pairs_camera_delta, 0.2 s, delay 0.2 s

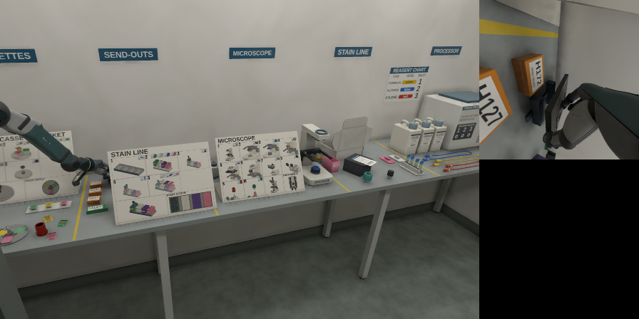R -614 70 1522, 74 43 51, -34 -41 84, 29, tips 15 16 124, 16 74 125, 7 45 63. Base. Camera 796, 3 -90 -43

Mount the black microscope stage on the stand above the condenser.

position x=-16 y=-49 z=-57 rotation rx=+0.2 ry=+0.1 rz=+0.0 grip=-15 thumb thumb_x=+3 thumb_y=+32 thumb_z=-8 index index_x=+3 index_y=-31 index_z=-10 middle middle_x=+0 middle_y=+0 middle_z=+1 | base forward=+0 left=+0 turn_left=+0.0
